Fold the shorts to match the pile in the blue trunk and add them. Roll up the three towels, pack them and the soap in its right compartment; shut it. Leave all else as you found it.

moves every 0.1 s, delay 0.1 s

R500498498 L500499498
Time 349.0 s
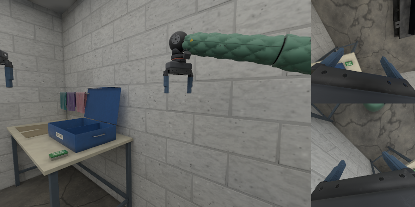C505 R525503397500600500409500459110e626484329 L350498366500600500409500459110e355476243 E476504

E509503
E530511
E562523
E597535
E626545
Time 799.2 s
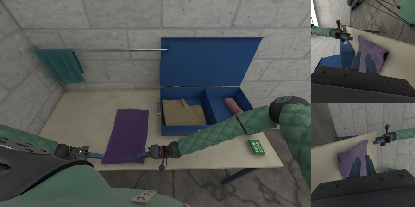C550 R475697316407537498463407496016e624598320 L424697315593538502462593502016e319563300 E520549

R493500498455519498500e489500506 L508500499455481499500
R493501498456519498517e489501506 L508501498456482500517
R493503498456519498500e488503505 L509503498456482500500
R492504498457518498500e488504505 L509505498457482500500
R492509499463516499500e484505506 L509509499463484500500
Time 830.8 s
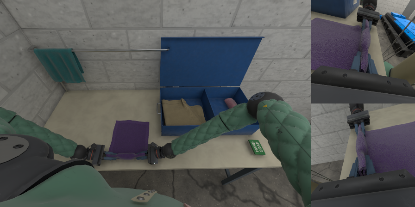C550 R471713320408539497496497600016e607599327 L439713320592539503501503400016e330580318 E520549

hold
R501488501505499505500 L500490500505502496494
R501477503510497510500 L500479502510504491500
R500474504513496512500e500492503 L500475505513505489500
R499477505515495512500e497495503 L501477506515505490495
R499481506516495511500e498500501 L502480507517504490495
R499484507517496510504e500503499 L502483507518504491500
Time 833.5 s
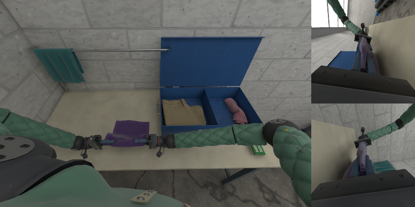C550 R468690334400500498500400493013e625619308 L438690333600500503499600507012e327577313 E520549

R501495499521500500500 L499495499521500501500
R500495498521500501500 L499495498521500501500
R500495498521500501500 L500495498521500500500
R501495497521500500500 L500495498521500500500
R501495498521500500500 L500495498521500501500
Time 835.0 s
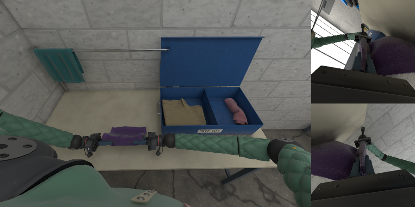C550 R468685333400500498502462408013e630632294 L437685332600500503498538592012e325574310 E520549

R500498498522500501500 L500498498521500501500
R501498498521500501500 L500498497521501500500
R501498498521500501500 L500498498521500500500
R501499498522500500500 L500499498522500501504
R501499498522500500500 L500499498521500501500
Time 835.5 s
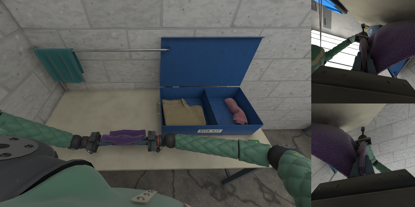C550 R467684333400500497503498400013e630636289 L437684332600500502498502600011e325574309 E520549

R501499497521500501500 L501499498521500501500
R501499497521500501500 L501499498521500500500
R501499498521500501500 L500499497521500501500
R501499498521500500500 L500499497521500501500
R501499498521501500500 L500499498521500501500
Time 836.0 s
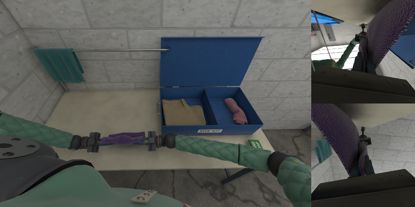C550 R468685332400500497503535406012e630641284 L437685332600500502498465594011e324574309 E520549

R501499497521501501504 L501499498521500500500
R501500497521500501500 L500500497521500500500
R501499498522500501500 L500500497521500501500
R501499497521500501500 L500500498521500501500
R501500497521500500500 L500499498521500500500
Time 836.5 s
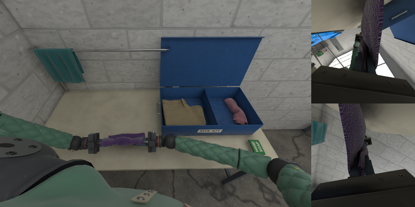C550 R468685332400500498502567425012e630646278 L437685331600500502498433575011e324575308 E520549

R501500497521500500500 L500499497521500500500
R501500498521500501500e495507494 L500500497521500501500
R501500497522500501500 L501500497521500501500
R501501498522500500500 L501501498521500501500
R501502498521501500500 L500503498521500501504
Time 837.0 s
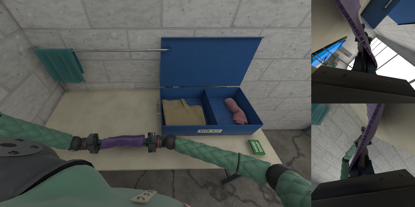C550 R468686331400500497501589455012e629650274 L437686330600500502499411546010e324575308 E520549

R501504498521500500500 L500504497521500501500
R501506497521500499500 L500506497521500502500
R501507497521500499500 L500507498521500502500
R501509497521500498500 L500509498521500503500e504507505
R501510498521500498500 L501510497521501503500
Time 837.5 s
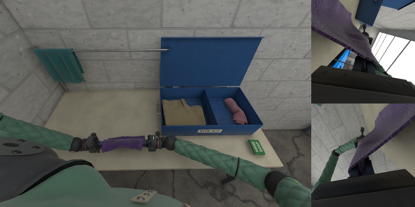C550 R468689330400502498502599490012e627654268 L437689330600502502502401510010e325577308 E520549

R501510498521499498500 L501509498520501504500
R501511497520499497500 L500510497520501504500
R501511497521499497500 L500510497520501504500
R501511497521499497500 L500511496520501504500
R500510496521498497500 L500511496520502504500
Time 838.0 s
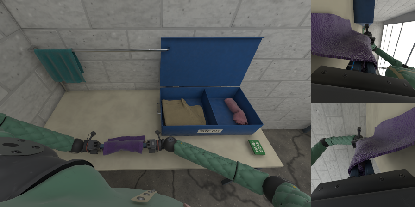C550 R468695330400507498506596526012e625658265 L437695329600507502508404475010e326580309 E520549

R500509495520498496500 L501510496520502505500
R501510494520498495500 L501509495520502506500
R501510494520497495500 L500509493520503506500
R501509493519497494500 L500509492519503507500
R501509491520496493500 L500510491519504507500
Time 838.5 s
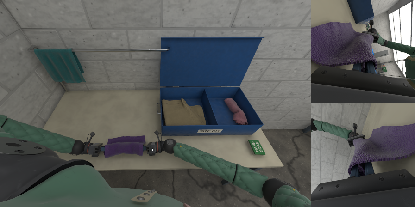C550 R468701328401515498511581558012e625659263 L437701327599515502514419443010e326581308 E520549

R502510490519496493500 L500510491518504508500
R501511490518496493500 L501510490518504508500
R501510490518495492500 L501510490518505509500
R501509490517495492500e504486520 L500509490517505509500
R501505494511497495500e502490515 L500505494511503506500
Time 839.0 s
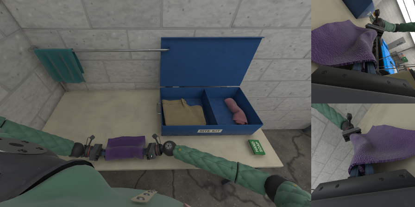C550 R468707324404528498514556582012e627655267 L437707323596528502518444419010e325581307 E520549

R501501497
hold
hold
hold
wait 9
R501500501500500500510
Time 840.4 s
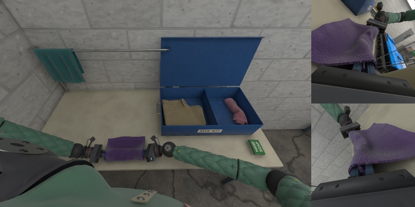C550 R468708322405532498514547587012e628652270 L437708321594533502518453414010e325580307 E520549

R501501503500500500518
R502501504
R503501503
R509499501
R516496500
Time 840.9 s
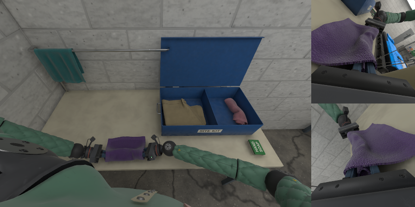C550 R469709324405532498514548587030e628653270 L437708321594533502518453414010e325580307 E520549

R520494499
R521494499
R521495500
R521494500
R521494499
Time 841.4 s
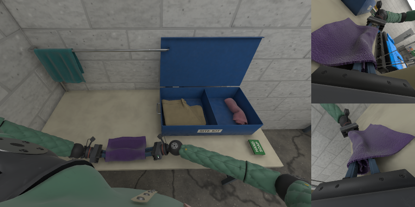C550 R479707325405533498515547587030e634651266 L437708321594533502518453414010e324580307 E520549

R520494499
R520495500
R519495500
R512497499
R505498498
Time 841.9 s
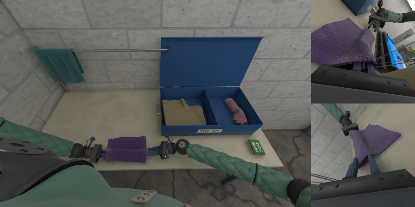C550 R489705325405533498515548587030e641648261 L436708322594533502518453414010e324580307 E520549

hold
hold
hold
R501492498505498497500
R502485498510496493500
R502482499512495490500e512463540
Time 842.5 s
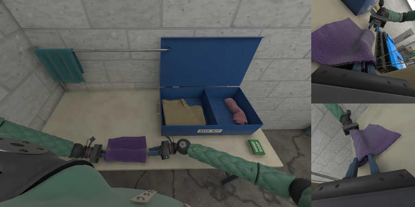C550 R489703324406535498514543589030e642647261 L436708322594533502518453414010e324580307 E520549

R501485498510495489503e509459545
R499485498509495488500
R497487497509495487508
R493487497508495487500
R490488497507495487508
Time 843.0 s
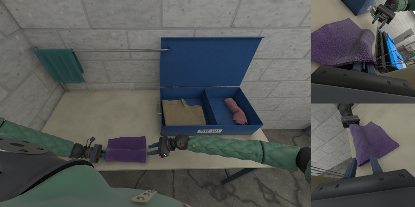C550 R488697324416554498513524596038e646625283 L436709321594533502518453414010e324580306 E520549

R487489496506495487500
R485490497506495487507
R484492497505496486500
R483493498505496486507
R482494497504496486500e469492532
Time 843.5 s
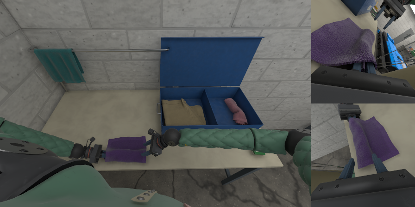C550 R481692323431572498510511599060e639618297 L436708321594533502518453414010e324580306 E520549

R482495497504496486507
R482497497503496485500
R483499497503496485508
R482500497503496486500
R481501496502496486506
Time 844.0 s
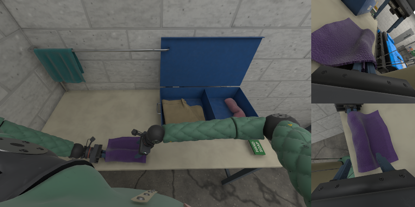C550 R472691322452588499504503600075e623614312 L437708321594533502518453414010e325580306 E520549

R481502496502497486500
R481502496502497486505
R481504496501497485500
R481505497501497485500e446488524
R482507497501499485500
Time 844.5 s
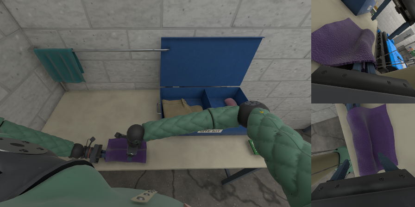C550 R462693321476597499499500600086e600610325 L437708321594533502518453414010e325580306 E520549

R483510497501499486500
R485517497501500486500
R488522497500500488500
R493523497500500493500
R499521498500500497500
